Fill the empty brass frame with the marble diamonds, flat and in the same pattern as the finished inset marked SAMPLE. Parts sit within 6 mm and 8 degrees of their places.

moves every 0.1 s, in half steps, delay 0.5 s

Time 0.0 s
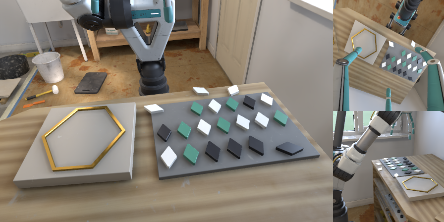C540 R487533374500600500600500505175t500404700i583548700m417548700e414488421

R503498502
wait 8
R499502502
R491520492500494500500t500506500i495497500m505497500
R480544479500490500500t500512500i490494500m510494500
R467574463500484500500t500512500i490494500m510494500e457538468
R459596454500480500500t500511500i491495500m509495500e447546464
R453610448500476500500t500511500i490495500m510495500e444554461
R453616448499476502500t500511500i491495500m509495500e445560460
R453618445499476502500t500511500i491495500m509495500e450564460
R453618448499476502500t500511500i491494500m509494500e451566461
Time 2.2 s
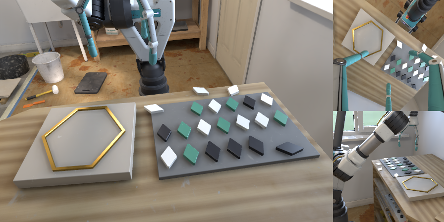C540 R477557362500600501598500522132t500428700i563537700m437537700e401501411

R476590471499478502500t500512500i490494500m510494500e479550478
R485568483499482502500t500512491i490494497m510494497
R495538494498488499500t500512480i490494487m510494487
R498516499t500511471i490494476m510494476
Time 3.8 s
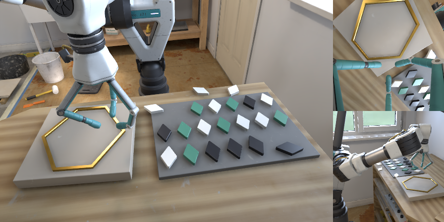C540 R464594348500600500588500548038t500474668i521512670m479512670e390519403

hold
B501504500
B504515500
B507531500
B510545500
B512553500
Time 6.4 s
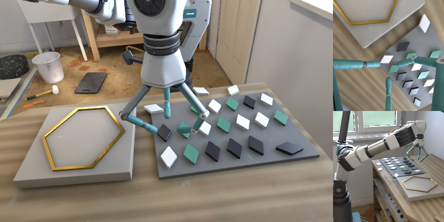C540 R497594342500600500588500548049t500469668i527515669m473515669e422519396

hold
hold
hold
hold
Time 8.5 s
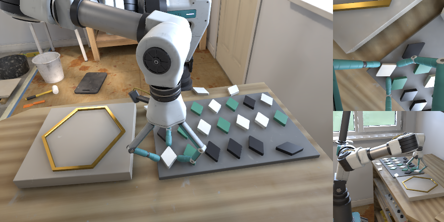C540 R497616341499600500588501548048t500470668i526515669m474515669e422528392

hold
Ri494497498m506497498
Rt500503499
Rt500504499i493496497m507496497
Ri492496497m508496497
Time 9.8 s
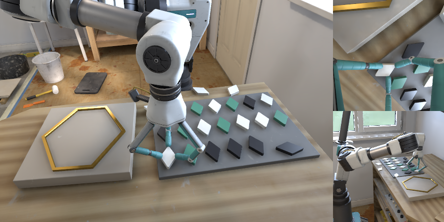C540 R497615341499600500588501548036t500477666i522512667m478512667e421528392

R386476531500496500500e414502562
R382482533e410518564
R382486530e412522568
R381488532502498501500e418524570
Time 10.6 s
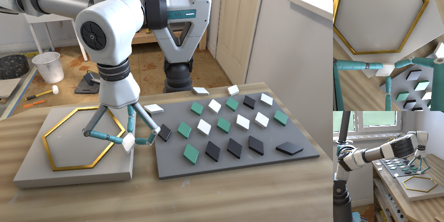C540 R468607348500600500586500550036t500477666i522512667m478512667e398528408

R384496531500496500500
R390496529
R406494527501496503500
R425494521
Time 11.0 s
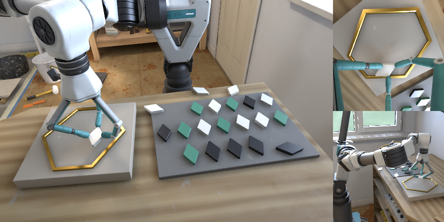C540 R447606353500600500585500552036t500477666i522512667m478512667e385534421

R451494515501498503500
hold
R493496503
hold
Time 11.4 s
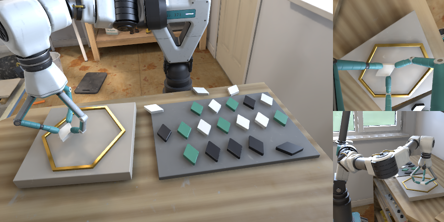C540 R426606358500600500584500554036t500477666i522512667m478512667e375541433

hold
hold
R502504501
R502512501
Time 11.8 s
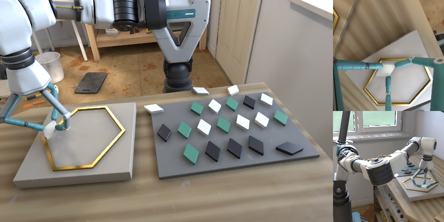C540 R421605359500600500584500554036t500477666i522512667m478512667e373543437

R502518501
R502516501
R502512501
R501510503t500506497i490495496m509495496
Rt500502499i497498499m503498499
R502502504t500499500i501500500m499500500
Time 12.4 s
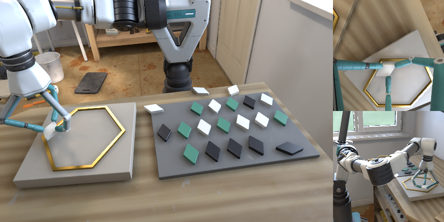C540 R421608359499600500584500554036t500477666i522512667m478512667e373544437

R503498502i501501500m499501500
Rt500498500i502501500m498501500
Rt500494501i504503502m496503501
Rt500494502
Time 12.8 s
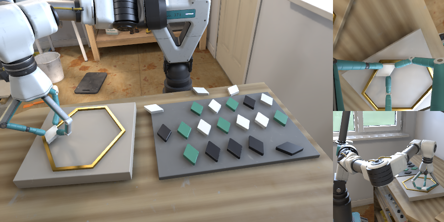C540 R421610359499600500584500554036t500477666i522512667m478512667e373545437

Rm497502501
Rt500498501i501501500
hold
hold
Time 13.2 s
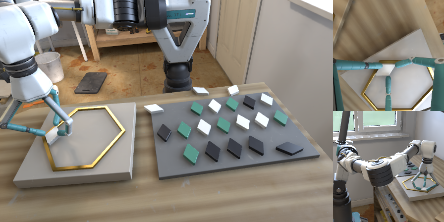C540 R421610359499600500584500554044t500472667i525514668m475514667e373545437

hold
R502486501
R506476502e504488498
R524470500500502500500e511476488
R551472496500506500500
R586476491500512500500
R614482489500516500500
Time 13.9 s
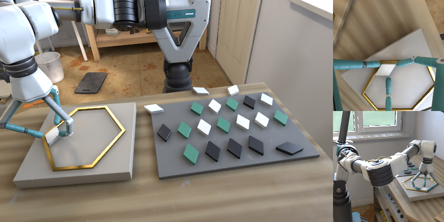C540 R421610359499600500584500554049t500469668i527515669m473515668e373545437

R631488486500516500500e552452432
R637490488500516500500
R637492488498516499500
R637496488499518497500
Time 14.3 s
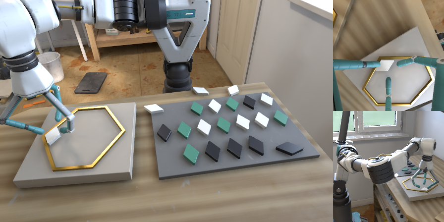C540 R428605358499600500586500552049t500469668i527515669m473515668e376540433

R636498487499518497500e576464429
R637500485501518498500e582464430
R637498488498516499500e591464432
R637500488498516499500e592474434
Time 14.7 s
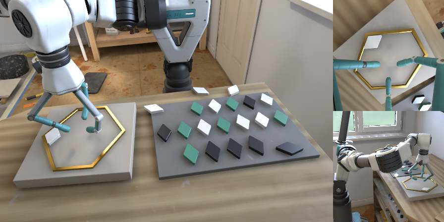C540 R447604356499600500590501544049t500469668i527515669m473515668e386531420

R637502488498516499500e596478438
R636502487499518497500e604484438
R636502487499518497500e606490442
R636502487499516497500e607494447
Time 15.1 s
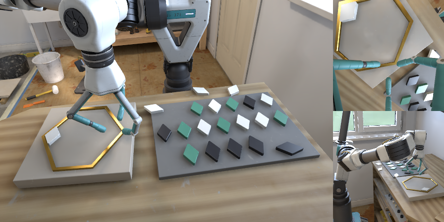C540 R471604353499600501594501534049t500469668i527515669m473515668e401524408

R637504488498516499500e615498450
R636506487498516499500e619496458
R637506488498518499500
R636506487498518499500
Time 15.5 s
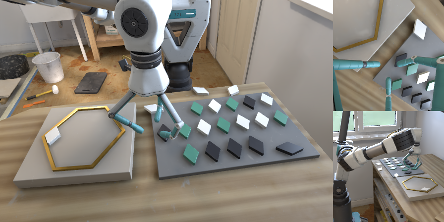C540 R494605351499600500597501525049t500469668i527515669m473515668e419520397

R637506488498518499500e621518472
R636508487498516499500e626518480
R636510487498516499500e630522485
R634512488498516499500e629528492
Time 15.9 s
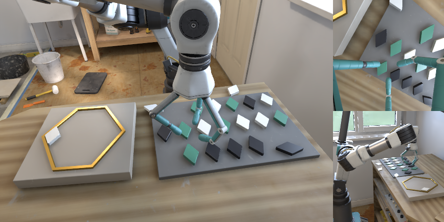C540 R520606348499600500599501514049t500469668i527515669m473515668e440518390

R630514488498516499500e628534498
R619516490498516499500e620540503
R595516493498516499500e601538505
R568518496498514499500e573534504
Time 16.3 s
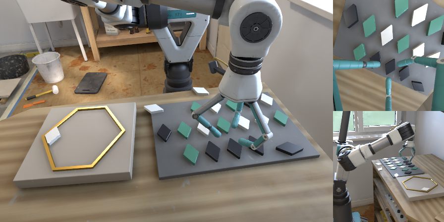C540 R543607346499600500600501503049t500469668i527515669m473515668e462521386

R538512497e542522502
R517506500
hold
hold
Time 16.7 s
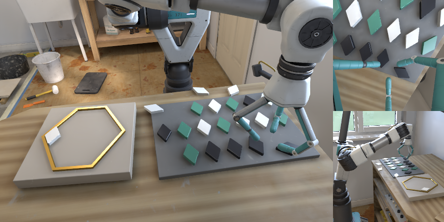C540 R564610344499600501600501494049t500469668i527515669m473515668e484527387

hold
hold
hold
R499498502
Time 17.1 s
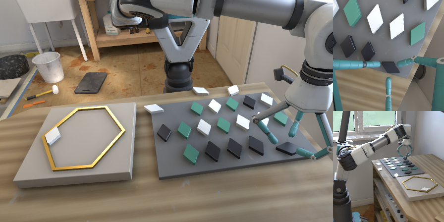C540 R569612343499600500599501490049t500469668i527515669m473515668e489529388

hold
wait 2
R501510503
R501520503
R499524502
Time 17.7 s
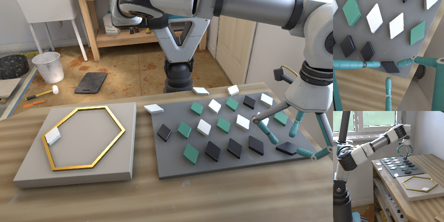C540 R569612343500600500599500490049t500469668i527515669m473515668e488528387

R499520502
hold
hold
hold
Rt500503500i498499499m503499500
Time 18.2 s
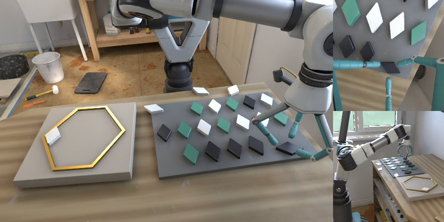C540 R569614343500600500599500490049t500469668i527515669m473515668e488530387

Rt500508500i493496499m507496500
Rt500504500i498499500m502499500
Rt500503498i495497498m504497498
Rt500506495i492495495m508495495
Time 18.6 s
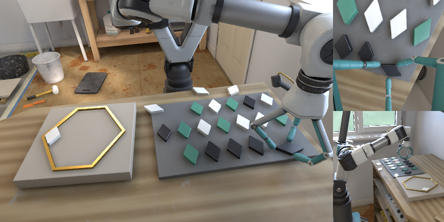C540 R568616343500600500600500490048t500469668i527515669m473515668e488531387

Rt500509495i489494494m511494494
R501500503t500503499i494497498m506497498
Rt500503499i493497497m506497497
Rt500504499i493496497m507496497
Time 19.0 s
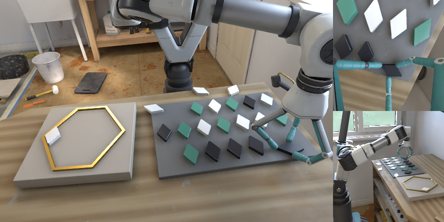C540 R568616343500600500600500490038t500475667i523513667m478513667e488531387

Ri492496496m508496496
Rt500505498i491495496m509495496
hold
Rt500506497i489494495m510494495
R501496503
R501486503
R496476502
R484470501500502500500
R464472502500504500500e468478500
R440478500500506500500e445476496
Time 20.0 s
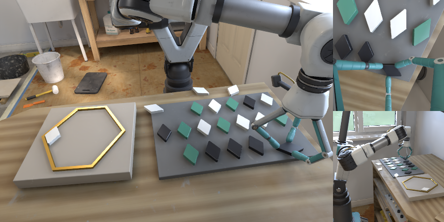C540 R568616343500600500600500490036t500477665i522512667m478512666e488531387

R412482497500508500500e419470495
R392488498500508500500e398476493
R377494498502508501500e388480493
R373500497502508501500e387488498
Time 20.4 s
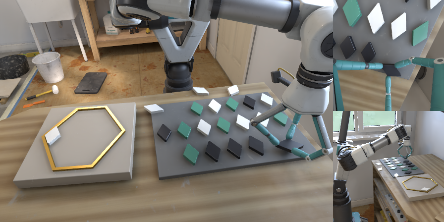C540 R566613343500600500599500489036t500477665i522512667m478512667e485528387

R373500497502510501500e389490506
R373504497500510500500e391494507
R371502496502510501500e390496514
R373498497500510500500e392492523
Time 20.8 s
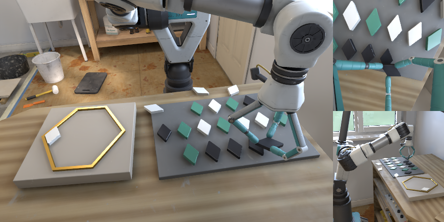C540 R546611342500600500599500484036t500477665i522512667m478512667e469523386

R374496500502510501500e398498524
R373498497502510501500e401502527
R372494494502510501500e403504531
R373488497499508502500e405504536
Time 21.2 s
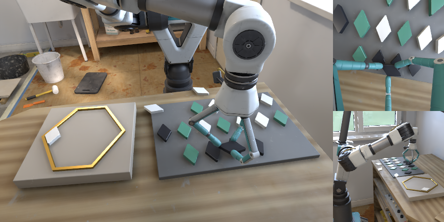C540 R527611341500600500598500479036t500477665i522512667m478512667e449520388

R373486497499508502500e408508538
R373484497501510503500e412512539
R373484497502510501500e414514543
R373484497502510501500e422514543
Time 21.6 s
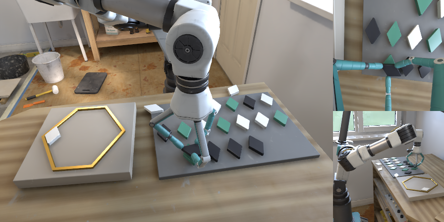C540 R504611340501600500596500473036t500477665i522512667m478512667e431519393

R373484497500510500500e424514547
R373486497501510503500e429518546
R373488497499510502500e432522545
R373490497501510503500t500507497i490494495m511495495e438524544
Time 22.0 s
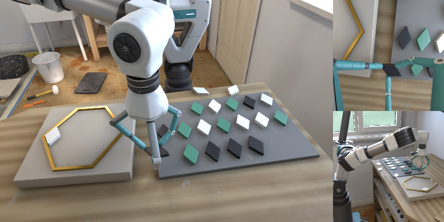C540 R482609339500600500595500468036t500477665i522512667m478512667e415520400

R376492497500510500500e442528542
R383492497502510501500e451524539
R399494498501508503500e460522533
R421492499501506503500e470518526
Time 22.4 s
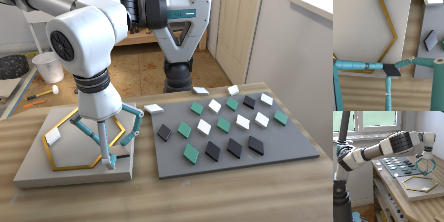C540 R457607338500600500592500462036t500477665i522512667m478512667e401523408

R448494501499506502500e484510513
R474496502e491508506
R492496502
hold
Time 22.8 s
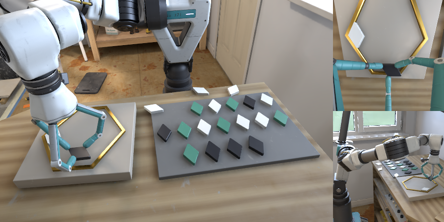C540 R439606337501600501590500457036t500477665i522512667m478512667e392527416

hold
hold
hold
hold
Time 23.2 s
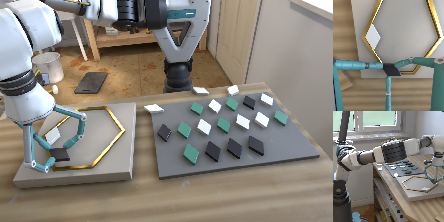C540 R432606336500600500589500455036t500477665i522512667m478512667e389528418

R503496502
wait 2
R506506502
R506514502
R506518502
R503516502
R502512501
R502510501t500505498i492495497m508496497
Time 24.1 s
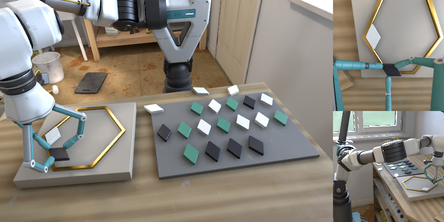C540 R432606336500600500589500455036t500477665i522512667m478512667e389528418

Rt500502499i497498499m503499499
Rt500499500i501500500m499500500
Ri501501500m499501500
Rt500498500i502501500m498501500
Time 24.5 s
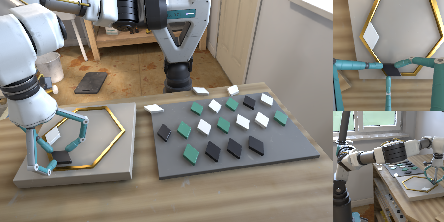C540 R433609336500600500589500455036t500477665i522512667m478512667e389529418

Rt500495502i504503501m496503501
Rt500495503m496503502
Rt500496502i502502501
Rt500498501i501501501
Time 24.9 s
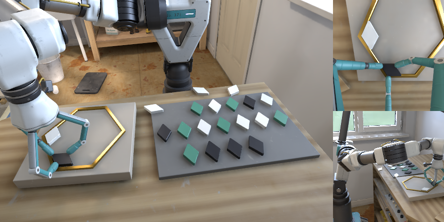C540 R433610336500600500589500455037t500476665i522512667m478512667e389529417

hold
hold
hold
R502486504
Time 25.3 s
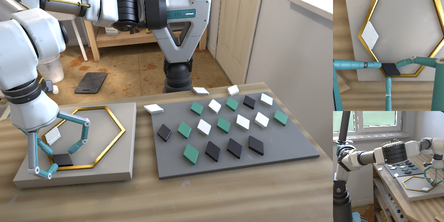C540 R433610336500600500589500455048t500470668i527515668m474515669e389529417

R504476505501502503500
R519470515499508502500
R539470532500516500500e504484505
R566478553500524500500e504480508
R586484569500532500500e505486503
R601492579500536500500e503496499
R604496582500536500500
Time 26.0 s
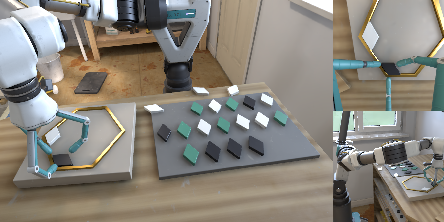C540 R433608337500600500589500454048t500470668i527515668m474515669e389528418

R606498583501536498500
R606500583501536498500
R606502583501536498500e528470488
R606504583501536498500e534464487
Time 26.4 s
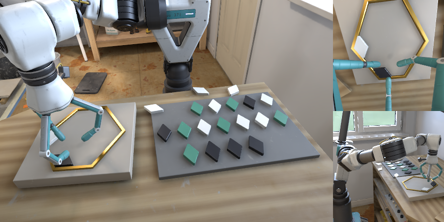C540 R446605347499600500580501439048t500470668i527515668m474515669e390525419

R603504583501538498500
R603504583501538498500
R604506582501538498500
R606508583501536498500e563456476
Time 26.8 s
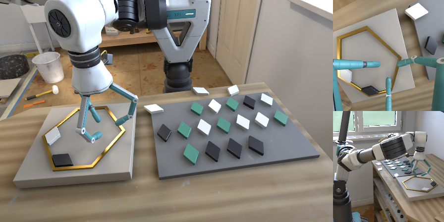C540 R462605359499600500567500426048t500470668i527515668m474515669e393522418

R606508583501536498500e572452477
R603510583501536498500e578452479
R603512583501536498500e584456478
R604512582501536498500e592456479
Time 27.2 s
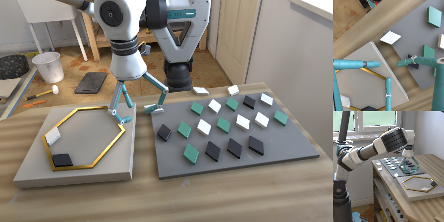C540 R479606373499600500549500413048t500470668i527515668m474515669e402514414

R604514582501536498500
R602516581501536498500
R596520579501538498500
R589520571501536498500e604466497
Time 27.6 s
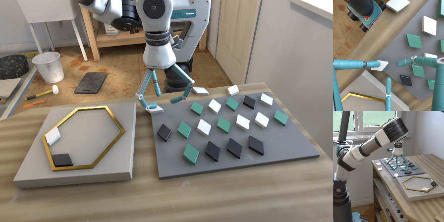C540 R497608387499600500529500404048t500470668i527515668m474515669e416505410

R571520559498532499500e588472503
R554520542499526497500e568482503
R529514525501518498500e536494501
Re511500498
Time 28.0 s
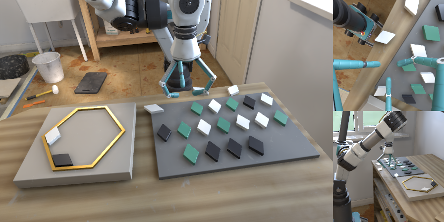C540 R517611403499600500505500400048t500470668i527515668m474515669e436497408

R504500505
hold
hold
hold
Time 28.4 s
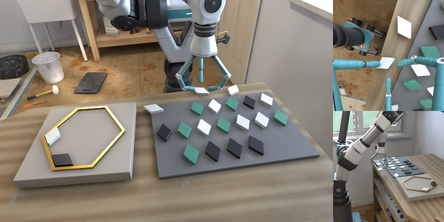C540 R526615410499600500489500401048t500470668i527515668m474515669e450492409

hold
R500510500
R498520499497500501500
R500524500
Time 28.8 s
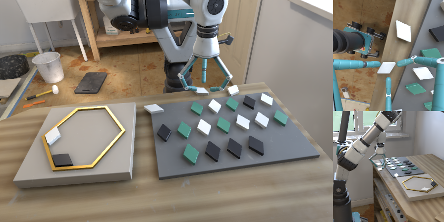C540 R527615411500600501487501401048t500470668i527515668m474515669e450492409

R502520501
hold
hold
R501500503
Rt500502499i498499499m502499499
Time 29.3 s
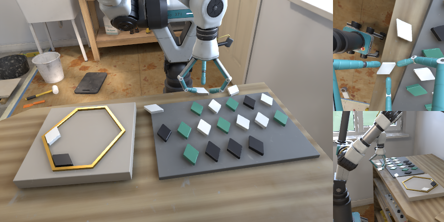C540 R527618411500600500487500401048t500470668i527515668m474515669e452493408

Rt500508499i493496499m507496499
Rt500504500i497498499m502499499
Rt500503499i495497498m504497498
Rt500503497i495497497m505497497
Rt500504498i494497498m506497498
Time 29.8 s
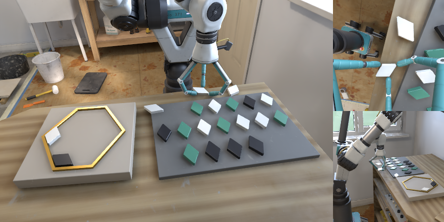C540 R527619411500600500487500401045t500471668i525515668m475515668e453493408

hold
hold
hold
R502492501
R502482501t500502500i494497498m505497498
